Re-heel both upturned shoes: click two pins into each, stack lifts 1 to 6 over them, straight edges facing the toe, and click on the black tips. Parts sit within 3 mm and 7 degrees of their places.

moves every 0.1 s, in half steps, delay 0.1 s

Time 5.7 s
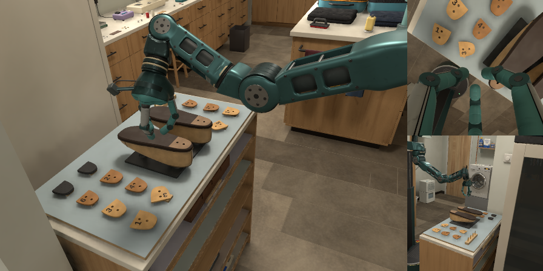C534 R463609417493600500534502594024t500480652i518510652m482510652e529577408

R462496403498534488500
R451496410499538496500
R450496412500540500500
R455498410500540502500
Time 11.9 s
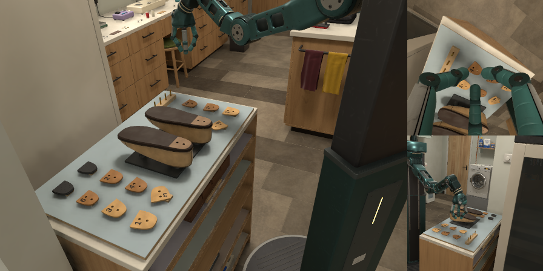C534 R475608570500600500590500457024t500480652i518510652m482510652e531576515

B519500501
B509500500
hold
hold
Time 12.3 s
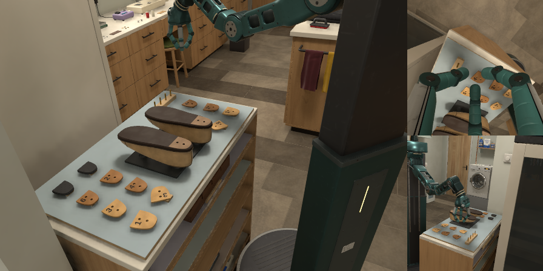C534 R471608578500600500590500457024t500480652i518510652m482510652e527576524

hold
hold
hold
hold
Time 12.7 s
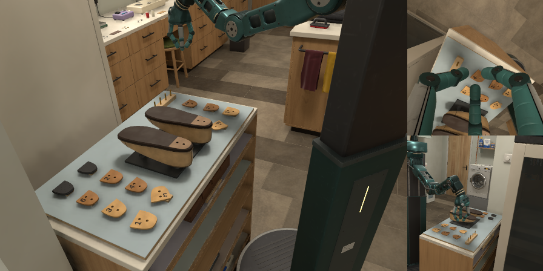C534 R472607577500600500590501457024t500480652i518510652m482510652e528576524

hold
hold
hold
hold
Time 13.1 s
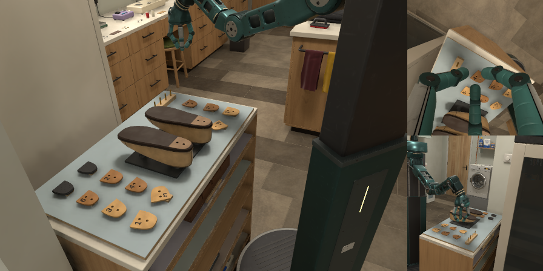C534 R472608578500600500590500457024t500480652i518510652m482510652e528576524

R493518495500498500500
R486538486
R476560474500494500500
R470572467500492500500
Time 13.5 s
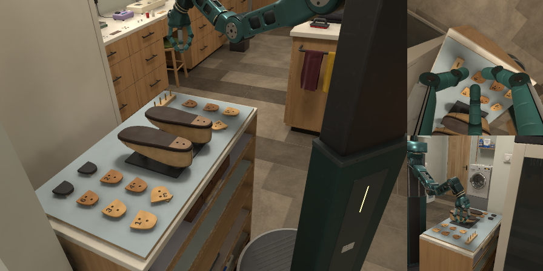C534 R471611576500600500591500458024t500480652i518510652m482510652e527578522

R465586462500490500500
R463590462500490500500
R465590464500490500500
R467582467500490500500
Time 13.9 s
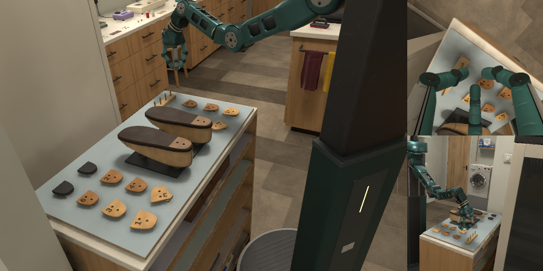C534 R464629569500600500593500464024t500480652i518510652m482510652e526583517

R472570470500492500500
R477554476502494502500
R484540484502496502500
R490526488
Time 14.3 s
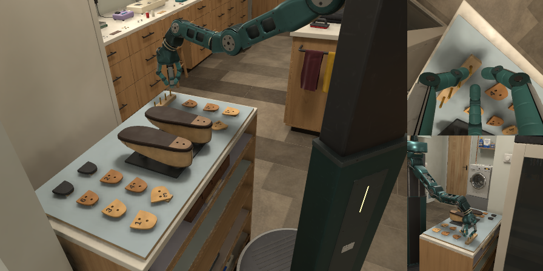C534 R457644563500600500595500470024t500480652i518510652m482510652e523584513

R495512495
hold
hold
hold
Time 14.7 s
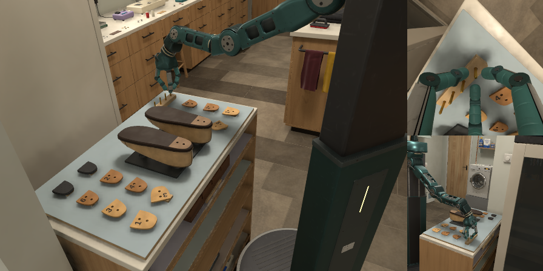C534 R456647561500600500596500471024t500480652i518510652m482510652e523584513

R502510500t500505500i497498501m503498501
R502518500
R502514500498500500500t500505500i496498500m504498500
Rt500505500i495497500m505497500
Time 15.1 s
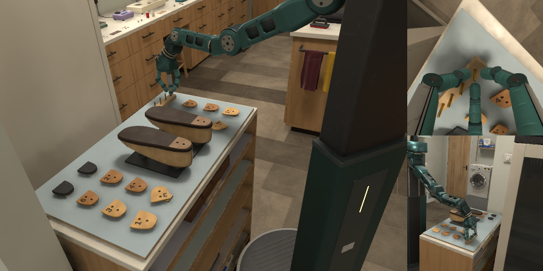C534 R456650561500600500596500470018t500484652i515509653m484509653e523584513

Rt500505500i495497500m505497500
Rt500505500i495497500m505497500
Rt500505500i495497500m505497500
Rt500505500i495497500m505497500
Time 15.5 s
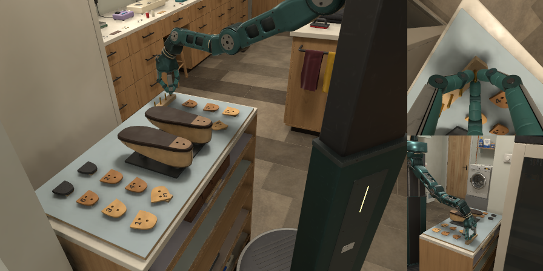C534 R456650561500600500596500470006t500490653i510506653m490506653e522583513

Rt500503500i495497500m505497500
Rt500503498i495497497m505497497
Rt500506496i491495494m509495494
R500500500t500507496i491495493m509495493
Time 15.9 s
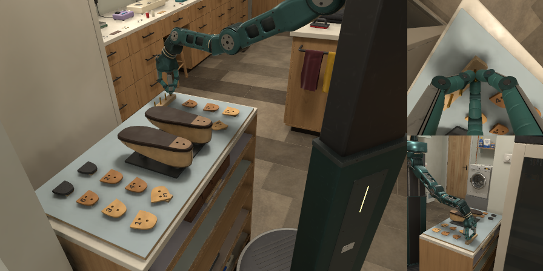C534 R456650561500600500596500471002t500491653i508505654m492505654e522583513

R500482500
R500458500500498500500
R500432498t500506497
R501414492500496500500
